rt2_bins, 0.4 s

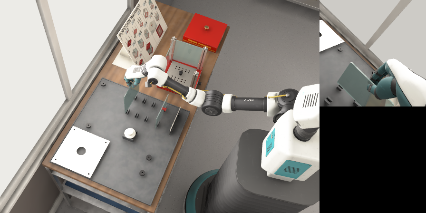R 725 -246 207, 6 0 -100, 100 0 6, 0, tips 15 40 124, 19 54 126, 5 52 124, -12 49 122, -28 50 109. Base. Camera 494 668 1583, 4 -52 -86, -97 -21 8

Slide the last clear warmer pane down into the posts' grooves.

0 128 128 130 128 128 128 255 128 128 128 128 127 127 128 128 128 128 128 128 128 128 128 128 128 128
